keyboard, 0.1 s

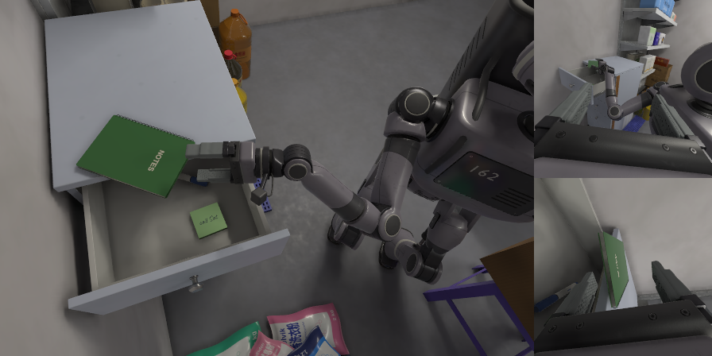R -98 565 327, -99 12 0, -12 -99 2, 87. L 599 382 90, -82 7 56, 57 6 82, 94. Camera 767, 8 88 47, 100 -9 0

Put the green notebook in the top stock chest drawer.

R> a6 f2 s1 e2
